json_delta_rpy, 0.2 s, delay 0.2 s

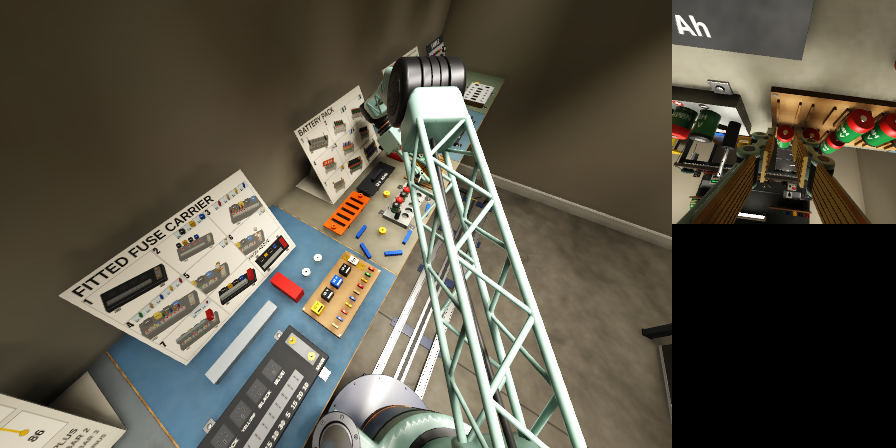R 848 356 891, -2 -81 -59, 100 -2 0, 29. Base. Camera 41 252 1513, 50 34 -80, 57 -82 0

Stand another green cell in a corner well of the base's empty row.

{"arm": {"grip": 0.10}}
